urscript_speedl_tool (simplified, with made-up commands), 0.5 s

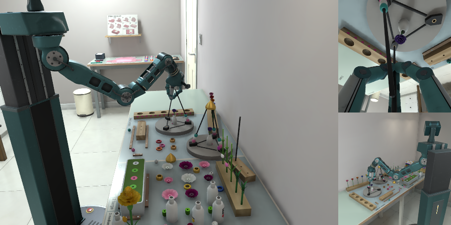R 3 444 1371, -15 94 30, -95 -6 -30, 0, tips 0 -8 152, 6 4 152, -8 5 152. Base. Camera 620, -1 36 93, 100 3 0

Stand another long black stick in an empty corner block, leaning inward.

speedl(in_tool([-0.002, -0.001, 0.005, 0.00, 0.00, 0.00]), a=5)
rq_move(255)
set_thumb([0.000, 0.000, 0.000])
set_index([0.000, 0.000, 0.000])
set_middle([0.000, 0.000, 0.000])
set_base([0.000, 0.000, 0.000])
